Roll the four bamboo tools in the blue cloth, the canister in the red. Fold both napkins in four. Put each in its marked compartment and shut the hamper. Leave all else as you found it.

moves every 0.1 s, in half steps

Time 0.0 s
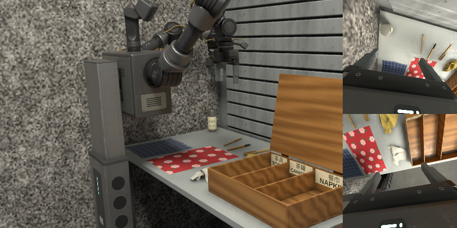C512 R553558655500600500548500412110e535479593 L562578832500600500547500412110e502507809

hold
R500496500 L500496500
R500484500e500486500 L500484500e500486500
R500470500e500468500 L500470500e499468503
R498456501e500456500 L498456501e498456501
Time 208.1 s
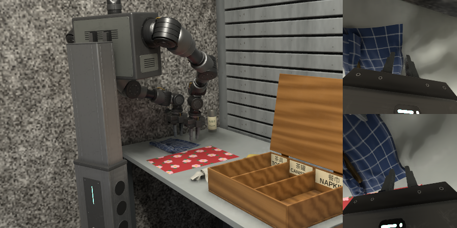C512 R525655786493599513588500547028e540549729 L503656813500600500588500548028e441575773

R500526500 L502522499
R500526500 L500522500
R500518500 L500518500
hold
hold
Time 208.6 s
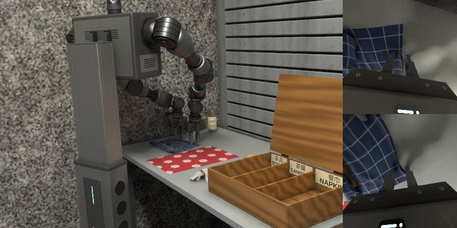C512 R524660786493599513588500547028e536553729 L503660813500600500588500548028e444572775

R500500500
hold
hold
L500502500
R500506500 L500506500
R500510500 L500512500
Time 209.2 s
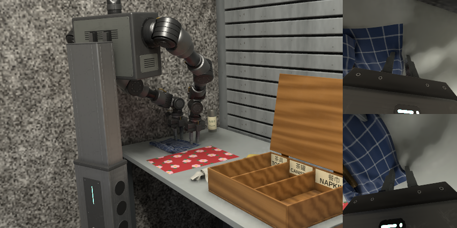C512 R524660786494599513588500547028e535553730 L503661813500600500588500548028e444572775

R500510500 L500512500
R498506501 L500508500
hold
hold
hold
R500506500500500500492 L497508499500500500492
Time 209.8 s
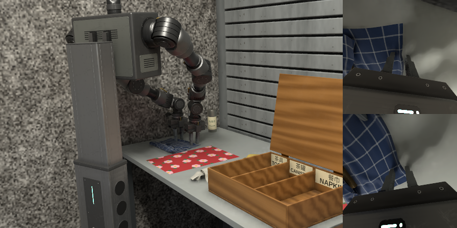C512 R524661786494599513588500547028e534554730 L504662813500600500588500548028e446570776

R497506499 L495508498
R495504498 L494506496
R495504498500500500492 L492506497
R495506498500500500492 L495506498500500500492
R495506498 L492506497
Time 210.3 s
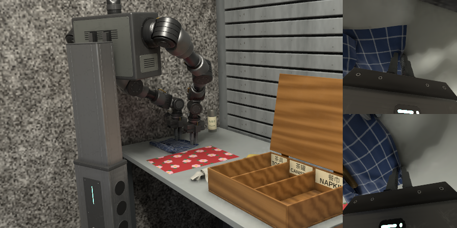C512 R524661786494599513588499547012e534554729 L503662812500600500588500548012e444572775

R494506496498500501495 L494506496500500500495
R494506496 L492508497
R494506496500500500497 L495508498500500500497
R494506496 L492506497
R498506495500500500497 L492506497
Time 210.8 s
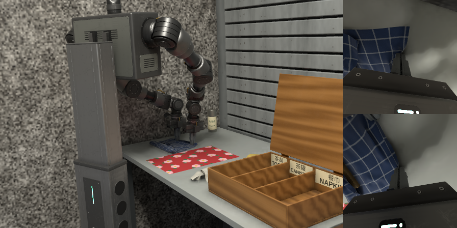C512 R522661786494599513588499547002e535554729 L502662811500600500588500548002e442575774

R496506495 L492508497
R496506495 L492508497
hold
R498506496498500501500
R501506497
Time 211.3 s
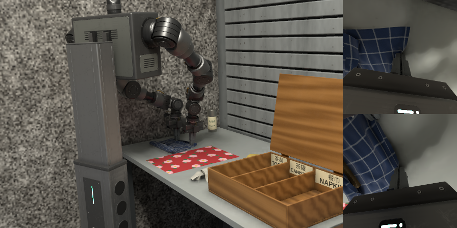C512 R521661785494599513588499547002e535554729 L501662811500600500588500548002e441576773

hold
R501504497 L496506500
R498494496497500503500 L494496501497500503500
R498478496497498508500 L493482499495500509500
R496454495494498511500 L490460498494500511500
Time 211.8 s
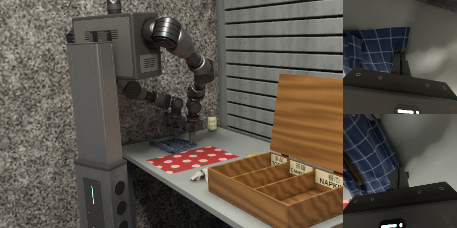C512 R521658785490599511588503548002e537553729 L500659811497600498588504547002e441576773

R490436491494498511500 L486442493494500511500
R476426485 L475436487
R464424479 L466434482
R453424473499500498500 L454436476502500499500
R443428466501500493500e527468497 L446440472503500497500
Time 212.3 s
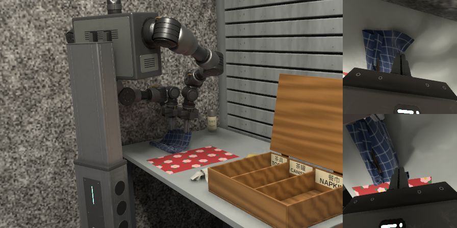C512 R512640780487599510587507548002e548545726 L493643806495600497588506547002e433584766

R433440462503502492500e512478503 L435452468504500494500
R427456458503502492500e496488511 L430462466506500493500
R425472459502500495500 L427478465505498496500
R425486459502500495500 L429490464503498497500
R425502459502502495500 L432502465503500497500
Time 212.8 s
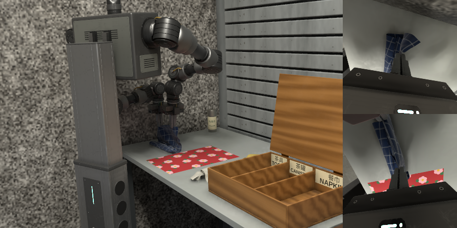C512 R494631770494599513588499547002e547543728 L476635797501600500588499548002e417594751

R425512459503502492500 L433512467504500494500
R427528460503500492500 L435524468505500491500
R431540463505500491500 L440534468505500491500
R439552466505502491500 L446544472506500493500
R450556472505502491500e439540505 L455548478506500493500
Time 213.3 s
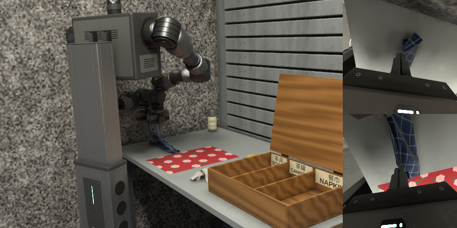C512 R476641760501599517588491546002e533553732 L461643789508600504587491548002e400599737

R463558481505502491500 L468550482505500491500
R472556486503500492500 L476548486503500492500
R482552488502500495500 L483546490502500495500
R488546492 L489542494
R494538496 L497534497
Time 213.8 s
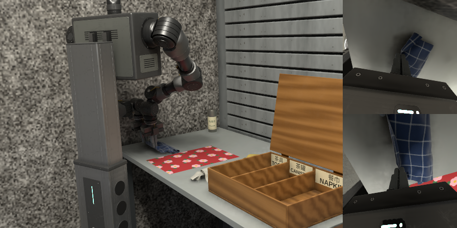C512 R470654757506598519588486545002e522561730 L456655786512599506587486548002e391600732

R500530500 L499528498
R502518499 L500516500
hold
R500500500
hold
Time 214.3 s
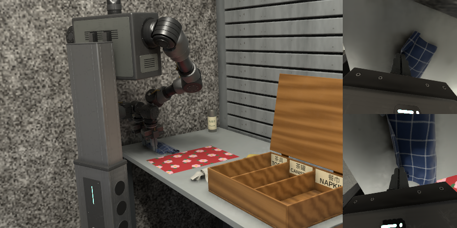C512 R470657757506598519588486545002e521563729 L456658786512599506587486548002e390600733

hold
hold
hold
hold
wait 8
R497500499500500500526 L497500499500500500526
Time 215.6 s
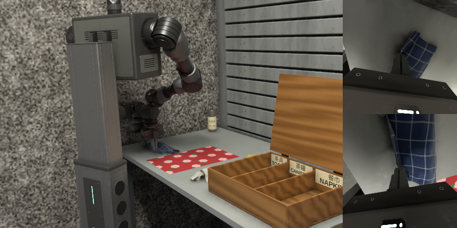C512 R470657757506598519588486545002e521563729 L456658786512599506587486548002e390600733

R494504496 L495502498
R489506494 L491504495
R486504493 L486506493
R483502492 L483504490
R483498490 L482498488
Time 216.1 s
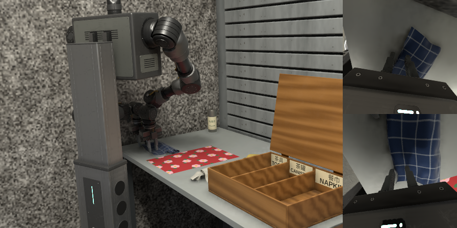C512 R468658756506598519588486545028e519564728 L453659785512599506587486548028e388600731

R483494490 L483492490
R489494494 L489494494
L497498497
R500500500
hold
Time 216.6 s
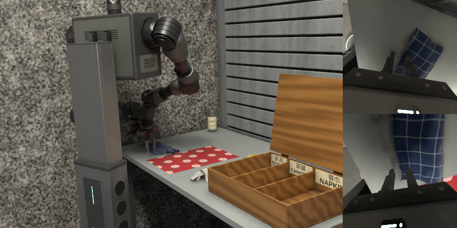C512 R465657755506598519588486545028e518565728 L450658784512599506587486548028e386599729

hold
hold
hold
R500486500500500500540e503490507 L498484501501500502500
R503474501499500503540e509482511 L496468502499500503500
R507460506497500503540 L494452507496500506500
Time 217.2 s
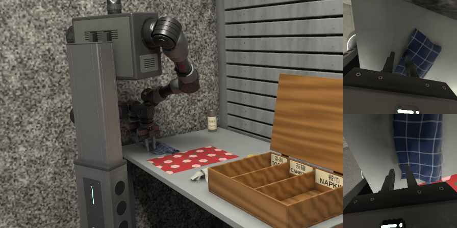C512 R465655755505598519588487545033e519563730 L450655784511599506587487548028e387599728

R513456510494500505540 L491444515495500509500e540500497
R522464521491498504529 L488442527496500511500
R530476533490498502500 L485446535496500511500
R535488539490500502500 L486452537495500509500
R538494540488500503500 L487460534495500509500
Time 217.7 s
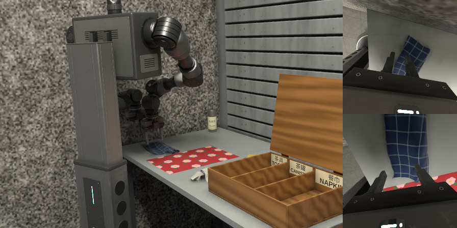C512 R470647760502599513588492547076e524557733 L447642790504600503588495548028e397599730

R538496540488500503500 L492468526496500506500
R537496538490500502500 L495478518498500505500
R533496536491500500500
R529496531491500500500 L497496503
R520496524494500501500
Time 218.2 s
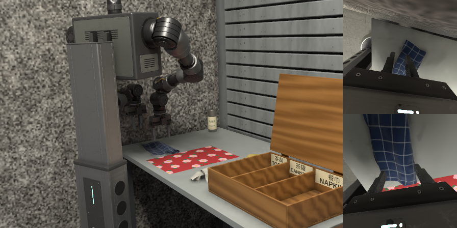C512 R480646770501600502588499547076e524552736 L446636795500600500588500548028e400599734

R514496518496500502500
R509498509
hold
hold
hold
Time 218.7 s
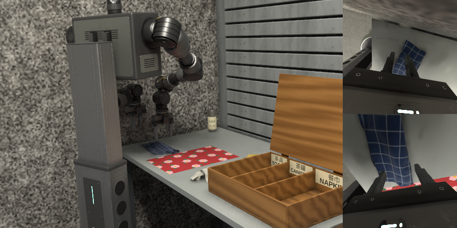C512 R482646773500600500588500547076e524551737 L445636795500600500588500548028e400599734

R500518500
R501536502
R499544503
R500542504
R499542503
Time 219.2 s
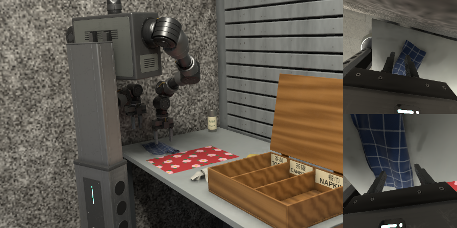C512 R482653773500600500588500547076e520555735 L445636795500600500588500548028e400599735

R500538504
R501524502
hold
hold
hold
R500502500
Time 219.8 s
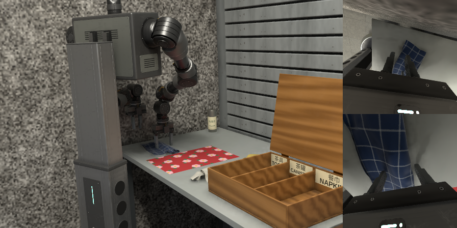C512 R483659774500600500588500547076e517557735 L445636795500600500588500548028e400599735

hold
R497504499
R497504499
R500504500
R500504500
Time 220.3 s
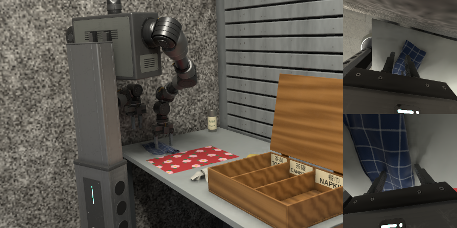C512 R482660774500600500588500547076e516558734 L445636795500600500588500548028e400599734

R500504500
hold
hold
R500500500
hold
hold
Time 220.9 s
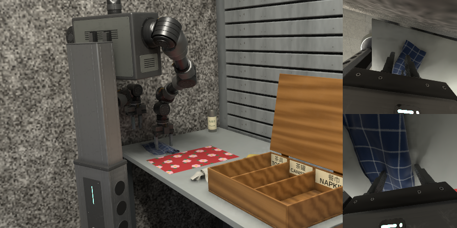C512 R482661774500600501588500547076e515558734 L445636795500600500588500548028e400599734

R500500500500500500497
R500500500500500500496
hold
R500500500500500500497
hold
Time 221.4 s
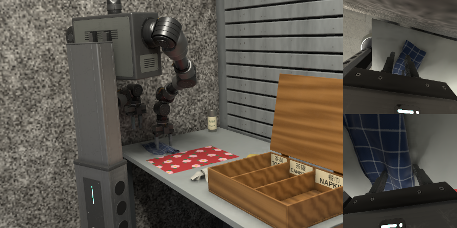C512 R482661774500600500588500547070e515558734 L445636795500600500588500548028e400599734

R499500498500500500497
hold
R500500500500500500497
hold
R500500500500500500497
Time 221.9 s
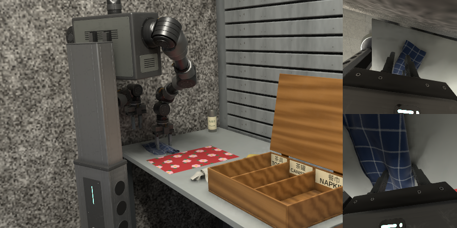C512 R482661774500600500588500547064e515558734 L445636795500600500588500548028e400599734

hold
R500500500500500500497
Re498492505
R500498500500500500497
hold
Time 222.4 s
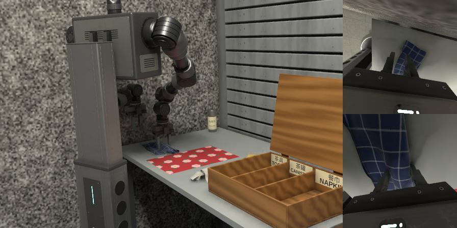C512 R482661774500600500588500547055e515557735 L445636795500600500588500548028e400599734

R502500499500500500497
hold
R500500500500500500497
hold
R499500498500500500497
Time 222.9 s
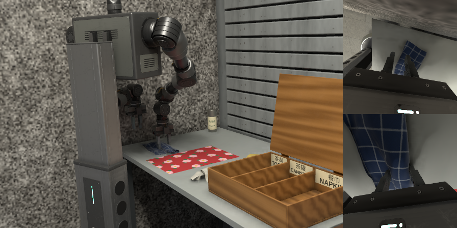C512 R482661774500600500588500547047e515557735 L445636795500600500588500548028e400599734

hold
hold
R500500500
R500500500500500500497
R500500500500500500496
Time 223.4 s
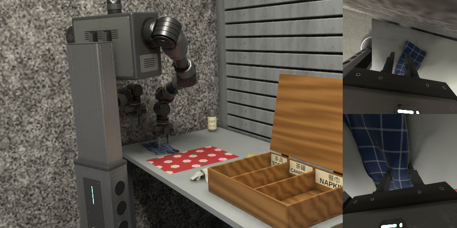C512 R482661774500600500588500547045e515557735 L445636795500600500588500548028e400599734

hold
hold
R500500500
hold
hold
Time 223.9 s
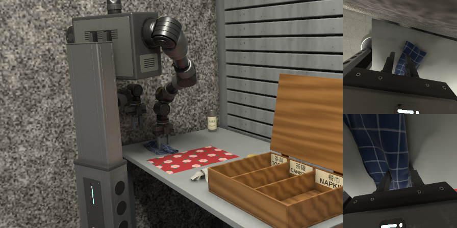C512 R482661774500600500588500547045e515557735 L445636795500600500588500548028e400599734

hold
hold
hold
hold
hold
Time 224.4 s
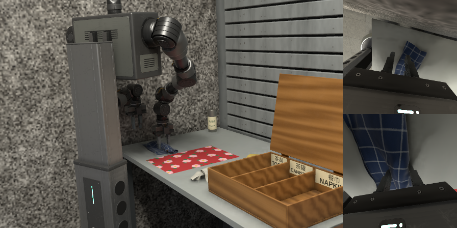C512 R482661774500600500588500547045e515557735 L445636795500600500588500548028e400599734

hold
hold
hold
hold
hold
